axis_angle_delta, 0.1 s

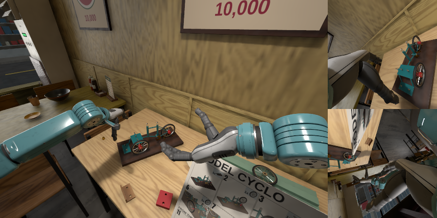R 448 -18 369, 80 60 -3, -50 64 -59, 96, tips 15 -16 121, 21 110 122, 4 110 123. L 647 250 197, 22 -1 -98, -97 8 -22, 96, tips 15 18 120, 21 -109 123, 4 -112 122. Base. Head 5 31. Camera 167 7 602, 85 7 -52, 8 -100 0

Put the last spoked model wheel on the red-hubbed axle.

right position: 0.0 0.0 0.0; gripper: 9.5; thumb: 0.0 0.0 0.1; index: 0.0 0.0 0.0; middle: 0.0 0.0 0.0
left position: 0.0 0.0 0.0; gripper: 9.6; thumb: 0.0 0.0 0.0; index: 0.0 -0.4 -0.2; middle: 0.0 0.0 0.0
base: 0.1 1.1 -4.3
